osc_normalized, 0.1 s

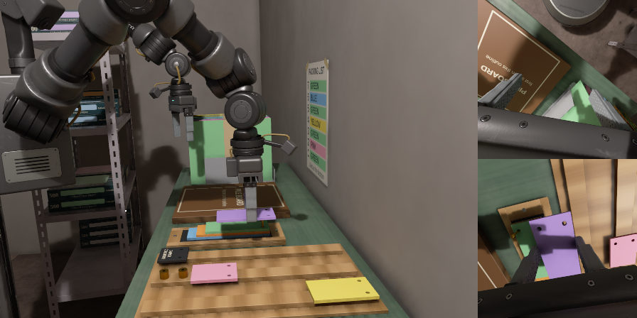R 442 -497 83, 0 0 -100, -41 -91 0, 57. L 455 -48 192, 0 0 -100, 0 100 0, 110. Base. Camera 87 -1175 349, 43 88 -20, 89 -45 -4

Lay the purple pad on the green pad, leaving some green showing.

[0.024, 0.078, -0.003, 0.000, 0.000, 0.000, 0.14, 0.000, 0.000, 0.000, 0.000, 0.000, 0.000, -1.00, 0.000, 0.000, 0.000]
